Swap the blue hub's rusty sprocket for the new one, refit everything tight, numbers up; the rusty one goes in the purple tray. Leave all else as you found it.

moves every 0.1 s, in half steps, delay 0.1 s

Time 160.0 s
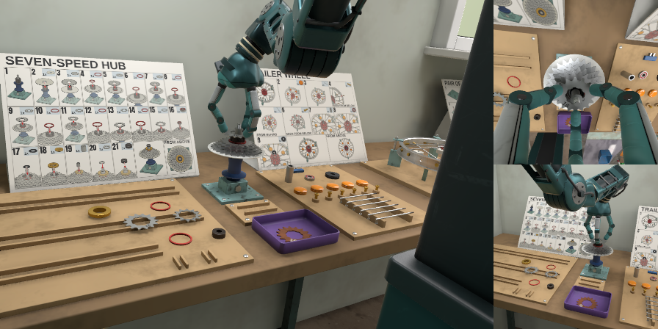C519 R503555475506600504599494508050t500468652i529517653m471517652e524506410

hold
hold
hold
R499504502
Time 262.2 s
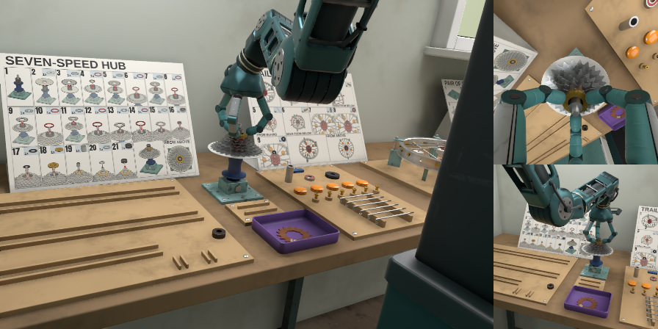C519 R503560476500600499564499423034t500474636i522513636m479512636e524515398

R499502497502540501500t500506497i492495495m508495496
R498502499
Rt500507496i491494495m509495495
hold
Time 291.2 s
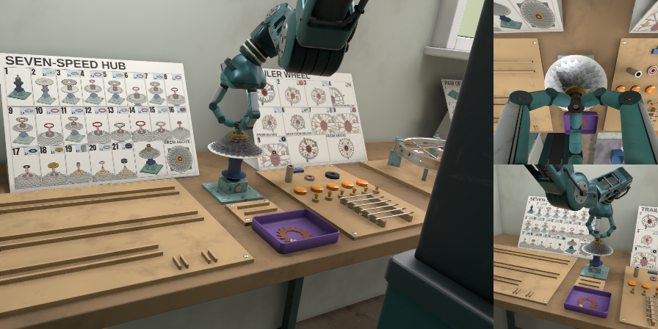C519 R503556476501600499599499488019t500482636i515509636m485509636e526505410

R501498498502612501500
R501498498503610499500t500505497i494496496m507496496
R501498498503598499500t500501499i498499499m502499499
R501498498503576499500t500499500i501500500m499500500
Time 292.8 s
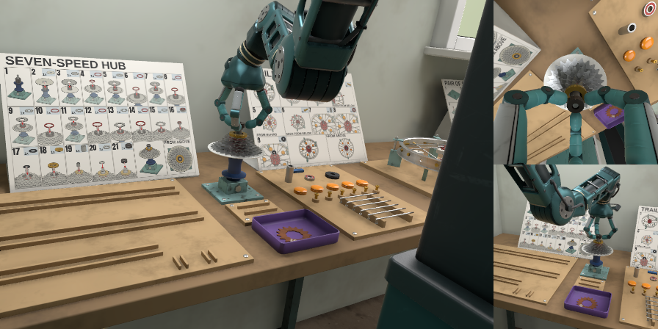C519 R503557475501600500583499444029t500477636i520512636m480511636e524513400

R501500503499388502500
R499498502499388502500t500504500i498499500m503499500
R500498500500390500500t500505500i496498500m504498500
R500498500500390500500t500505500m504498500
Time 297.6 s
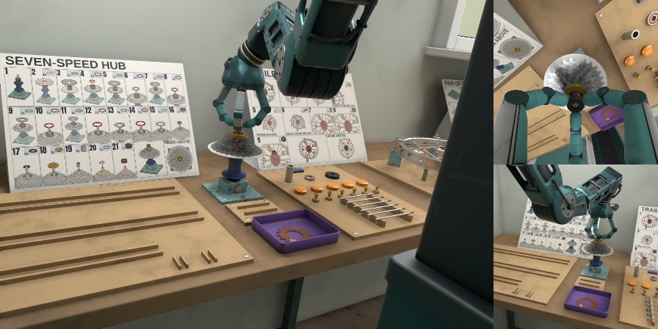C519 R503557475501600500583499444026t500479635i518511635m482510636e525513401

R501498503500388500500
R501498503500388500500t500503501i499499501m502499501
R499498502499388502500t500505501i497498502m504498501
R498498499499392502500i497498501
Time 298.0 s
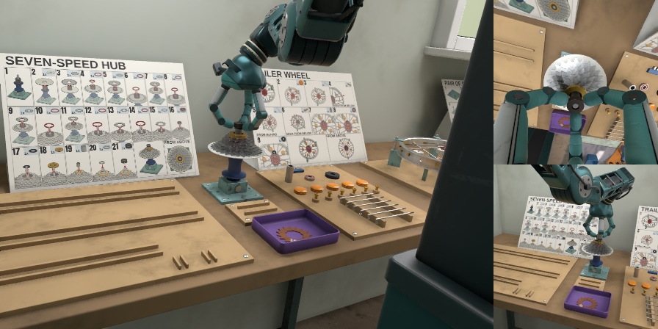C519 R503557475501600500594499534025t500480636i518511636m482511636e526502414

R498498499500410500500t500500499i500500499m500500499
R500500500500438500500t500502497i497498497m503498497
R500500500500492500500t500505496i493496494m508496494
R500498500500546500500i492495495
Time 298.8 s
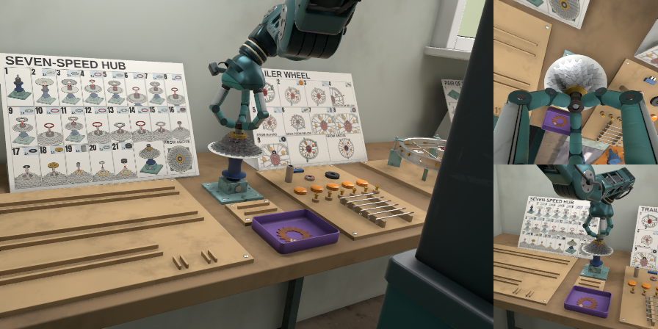C519 R503557476500600500597500526020t500482635i516509635m484509635e525499416

R500500500500612500500i492495495m508495495
R501500498502612501500
R501498498502612501500
R501498498500608500500t500504498i495497497m506496497
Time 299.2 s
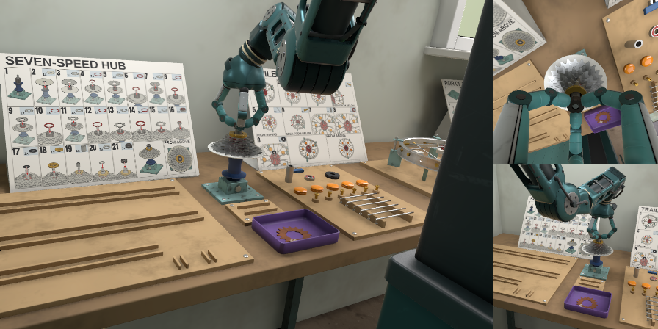C519 R503557476500600500589500455019t500482635i516509635m484509635e525511403

R500498500500590500500t500501499i498499499m502499499
R500498500502568501500t500499500i501500500m499500500
R500498500502536501500t500498500i501501500
R500500500500512500500i502501499m499501499
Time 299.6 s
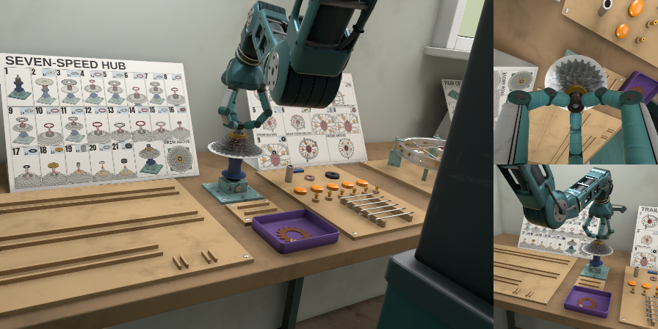C519 R503556476499600501538501408022t500481636i516510636m483510636e522515397

Rt500498499i502501499m498501499
Rt500498500i502501500m498501499
hold
R499500497
Rt500499501i501501501m499500501
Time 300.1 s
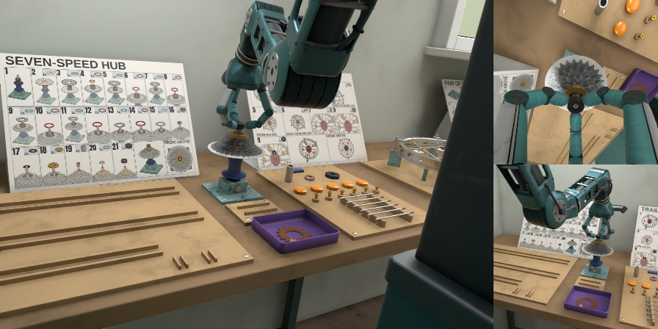C519 R503556476500600500536500407027t500478635i519511635m481511635e522515396

R499502497
R499502497t500499501
hold
hold
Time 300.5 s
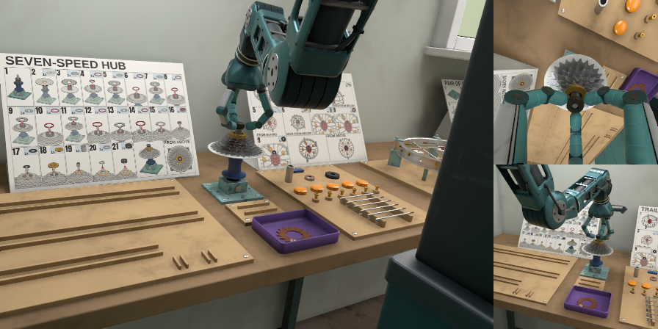C519 R503557475500600500537500407029t500477636i519511636m480511636e522516396

R500500500500484500500
R500500500500464500500i501501501
R502500501498432499500
R502500501498404499500m499500500
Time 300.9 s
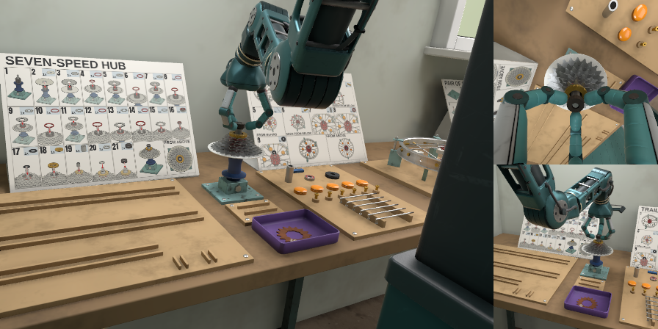C519 R503557475500600500553500415029t500477637i520512636m480511636e523515397

R501500503500390500500
R501500503502388501500
R499498502501388503500
R500498500499388502500
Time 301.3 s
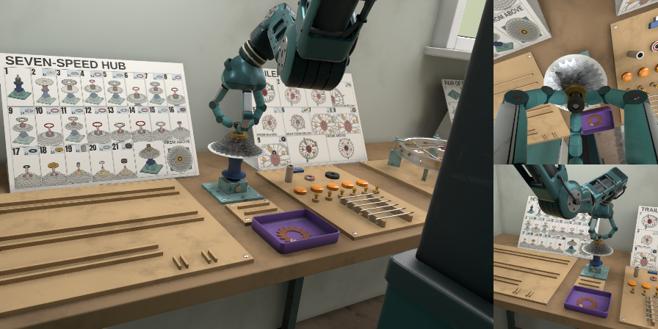C519 R503557475501600500598499480030t500477637i520512637m480512636e526510405

R502500501500390500500
R499500502500392500500t500503500i497498500m502499500
R497498501498410499500t500505500i495497500m504498500
R500498500498432499500t500505500m504498500
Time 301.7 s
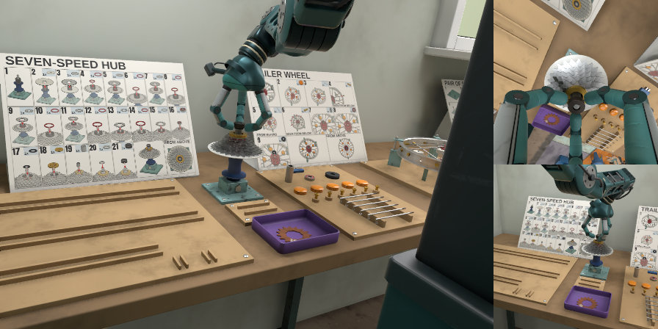C519 R503557475500600500582500557027t500479637i519511637m480511636e524496418

R500500500500442500500t500504500i499499500m504498500
R501500498500452500500t500500499i497498498m502499499
R501498498500496500500t500502497i493496495m505497496
R500498500500544500500t500503496i492495494m506497495
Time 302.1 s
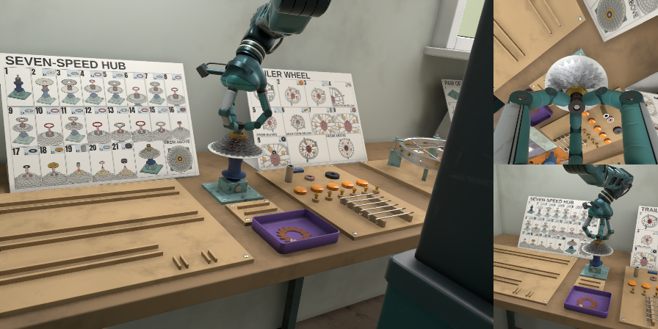C519 R503557475500600500556500583021t500481637i517510637m484509636e521484426

R500500500500580500500t500505497i492495495m507496496
R501500498500600500500t500505498i492495495m507496496
R501498498500612500500t500506497i491495495m508495495
R501498498500614500500t500506497i490494494m509495494
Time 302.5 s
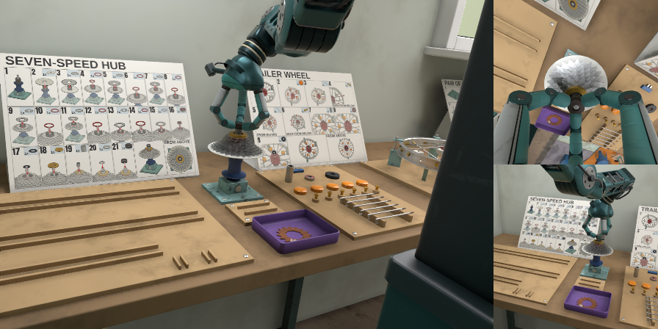C519 R503557476501600500593499536019t500482635i515509636m484509635e524497418

R501498498502614501500
R502498496502614501500
R502498496502614501500
R500498496502612501500i492495495m507495495
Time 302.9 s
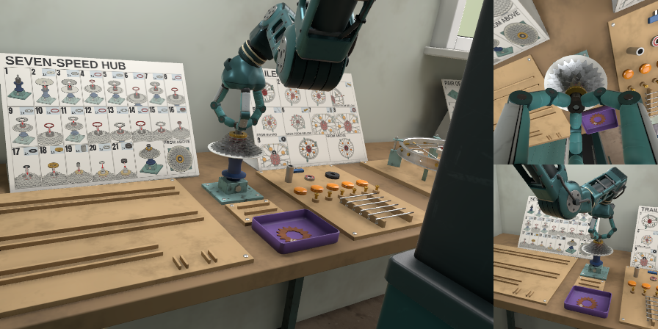C519 R503557476501600499593499464019t500482635i515509636m485509635e525510405

R500498496502600501500t500502499i496498498m503498498
R500498496502584501500t500499500i501500500m499500500
R499498497503530499500t500499500
R499500497503466499500t500499500i501501500m499501500
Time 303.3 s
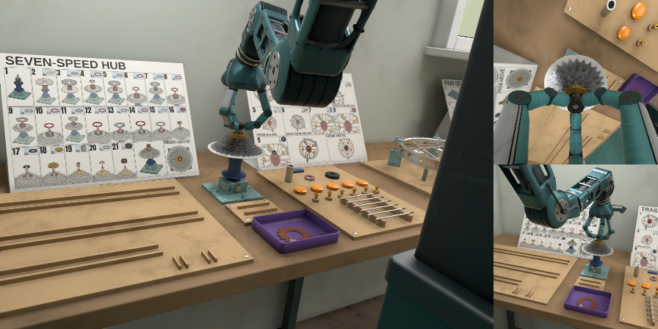C519 R503557476500600499543500410021t500481636i516509637m484509636e523515397

R501500498500420500500t500498499i501501499m498501499
R501500498500398500500t500497499i503501499m497502500
R502498501500390500500
R501500503500388500500
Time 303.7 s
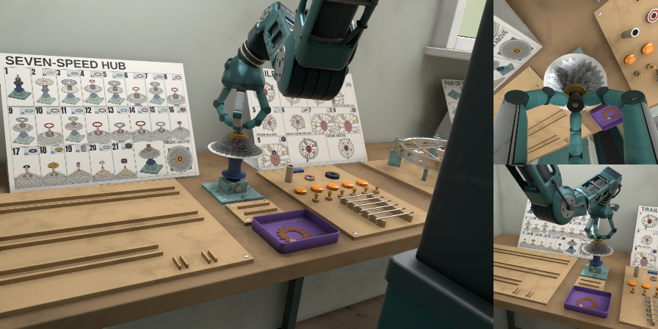C519 R503557475501600500587499450027t500478635i519511636m482511635e525513401

R498500504499388502500i501501500
R499498502499388502500t500502501i499500501m501500501
R499498502500390500500t500505501i496498501m503498501
R499498502500392500500m504498501
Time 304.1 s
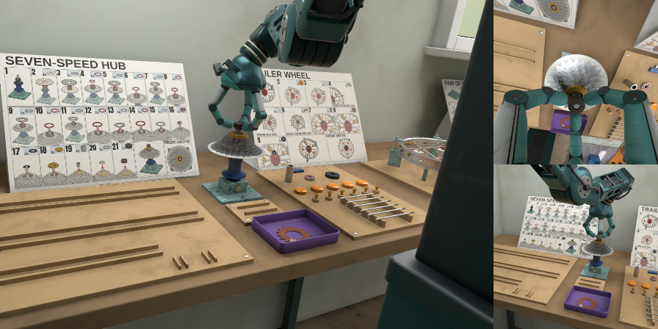C519 R503557475500600500595500532027t500478636i519511636m481511636e526502413

R500498500500404500500t500504500i496498500m504498500
R500498500500422500500t500501499i497498498m503499498
R498500499498458499500t500503497i493496495m506496495
R498500499498514499500t500504496i492495493m508496494
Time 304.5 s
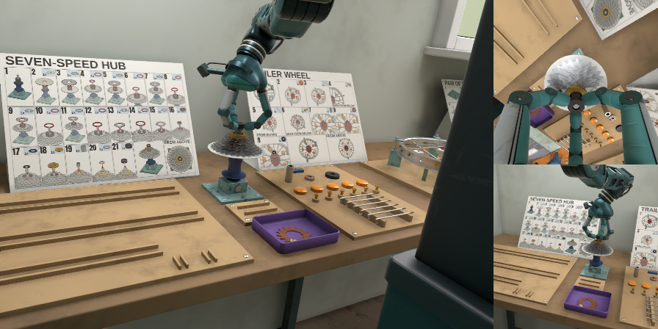C519 R503557475500600500557500582021t500482636i517510637m484509637e522486425

R498498499500560500500t500505496i491495493
R499498497502590501500m508495494
R499498497502606501500
R499498497500612500500
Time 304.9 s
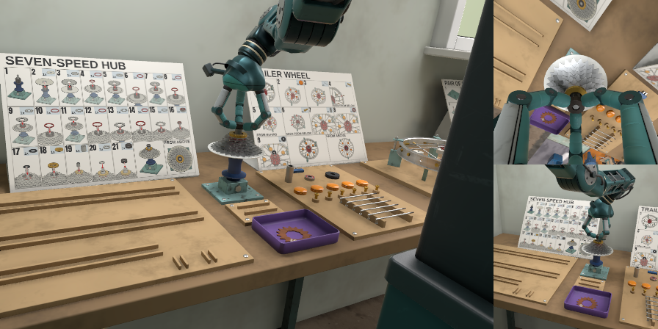C519 R503557475501600500589499546019t500482635i516509636m485509635e524495419

R498498499500612500500
R500498500502612501500
R501496498502612501500
R499496497502612501500
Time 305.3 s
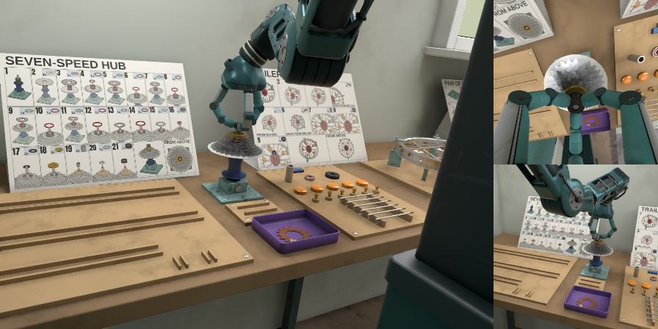C519 R503557475500600499594500466019t500482635i515509635m485509635e526509406

R498498499502608501500t500503498i495497497m505497497
R500498500501594498500t500501499i499499499m501499499
R500496500501564498500t500499500i501500500m499500500
R500498500501502498500t500499500i501501500m499501500
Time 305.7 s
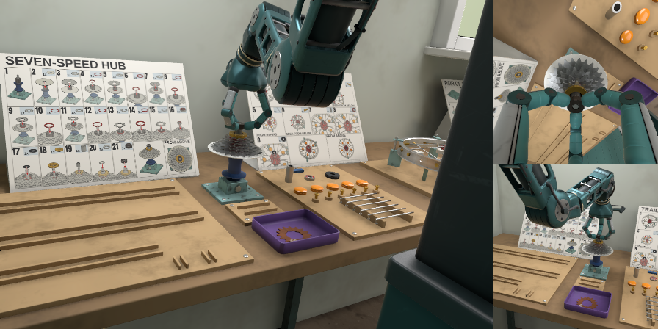C519 R503557475500600499547500412021t500481635i516509636m484509636e523515397

R501500498501444498500t500498500i501501500m498501500
R503500499500408500500t500497500i502501500m498501500
R502500501500394500500i502501499
R500500500500390500500m498501499
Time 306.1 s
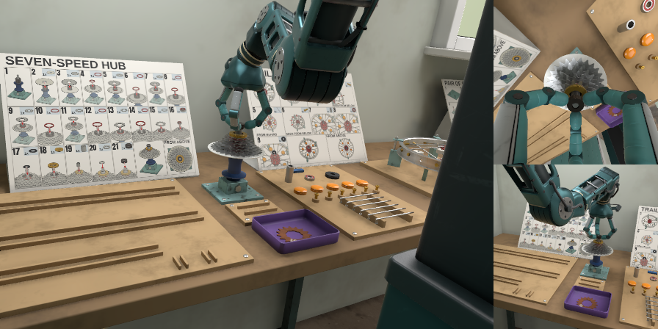C519 R503557475500600500580500440026t500478635i519511636m482510636e524514400

R500500500500388500500m499501500
R499500502499388502500i501500501m498501501
R501500503499388502500t500504501i498499501m502499501
R501498503500388500500i497498501m503498501
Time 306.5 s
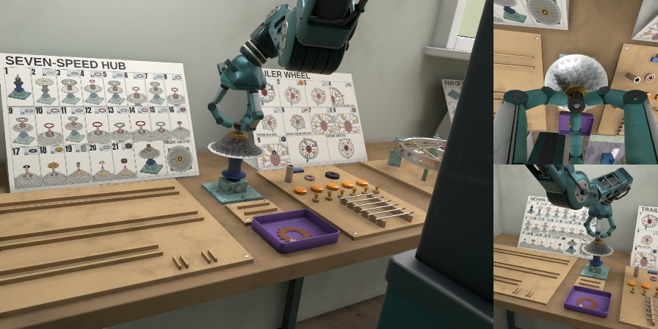C519 R503557475500600500600500509028t500478635i519511635m481511636e526504411

R500498500500394500500t500504501i496498500m504498500
R498498499498412499500t500499500i499500500m501500500
R498500499498432499500t500501498i497498497m503498497
R498500499500480500500t500505496i493496495m506496495
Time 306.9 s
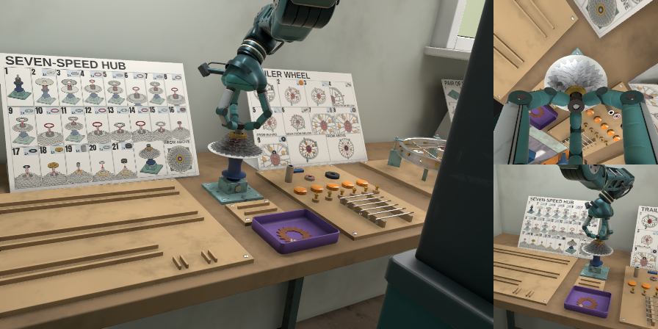C519 R503557475500600500561500579023t500480636i517510637m483510636e522488424

R498498499500534500500t500506496i492495494m508495494
R501500498500574500500t500503498i495497497m506497496
R501500498500598500500t500502499
R501498498500610500500t500503498i495497497m506496496
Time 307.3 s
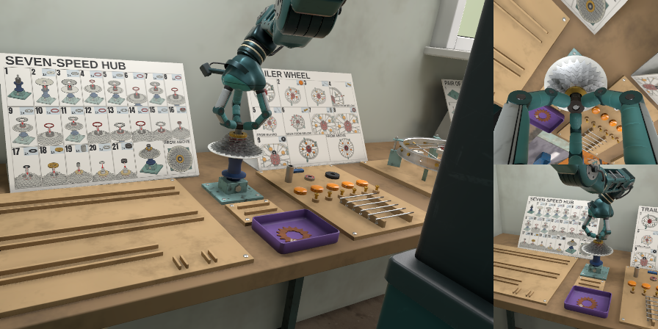C519 R503557476500600500582500557020t500482635i516509635m484509635e523491422

R501498498500612500500t500505497i494496496m507496495
R501500498502612501500i492496495m508495495
R502500496502612501500
R500498496502614501500
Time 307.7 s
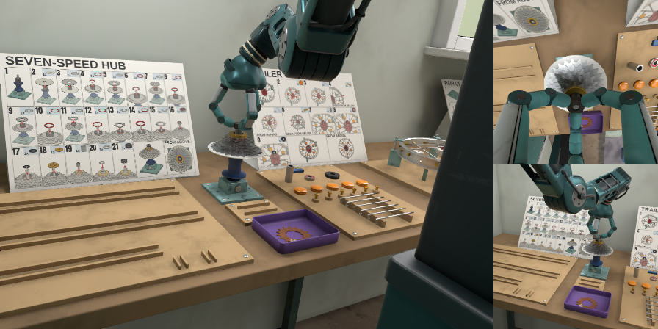C519 R503557476500600500598499478019t500482635i516509635m484509635e526507408

R500498496500612500500
R499498497502584501500
R499498497503540499500
hold
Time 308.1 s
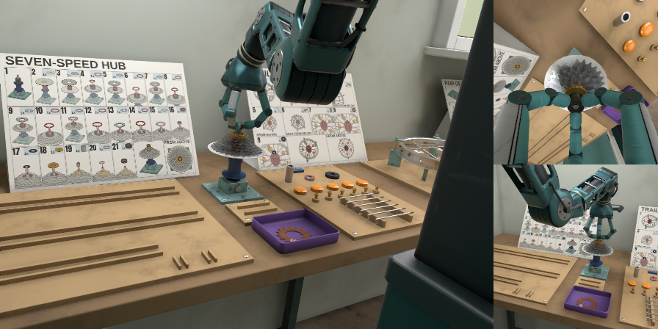C519 R503557476499600500562500422019t500482635i516509635m485509635e524514399

hold
R499498497500530500500t500504498i494497497m506497496
R499498497500558500500t500501499i498499499m502499499
R499498497501544498500t500499500i501500500m499500500
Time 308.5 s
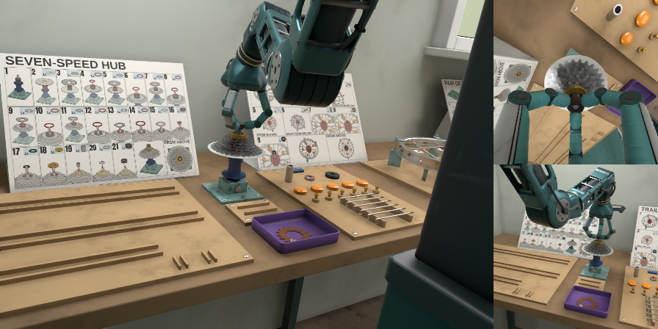C519 R503557476499600500548500412019t500482635i516509635m485509635e523515398

R499498497501516498500t500499500i501501500m499501500
Rt500498500i502501500m498501500
Rt500498499i502501499
Rt500498499m498501499
R500502500500498500500m499501500
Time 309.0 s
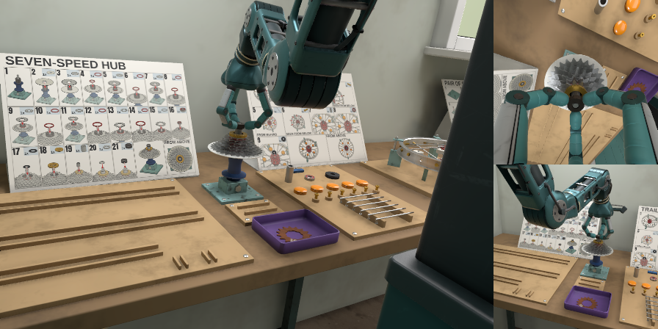C519 R503556475500600500536500407025t500479635i518511636m483510636e522515396

R500502500500484500500t500499501i501500501m498501501
R501502498500464500500t500499501m498501501
R503502499500432500500t500499501i501501501
R502500501500404500500
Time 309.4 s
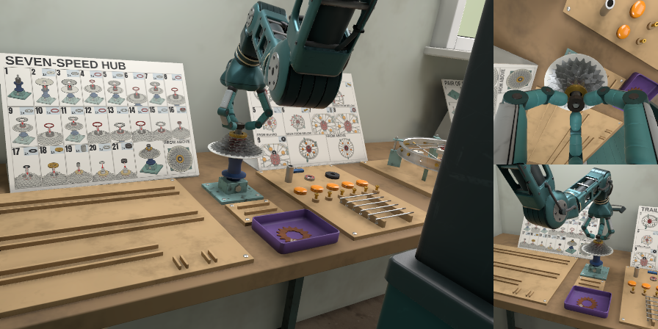C519 R503557475500600500548500412028t500477636i519511636m481511636e523515397

R501498503500392500500
R501500503500390500500
R501500503500388500500
R499498502499388502500
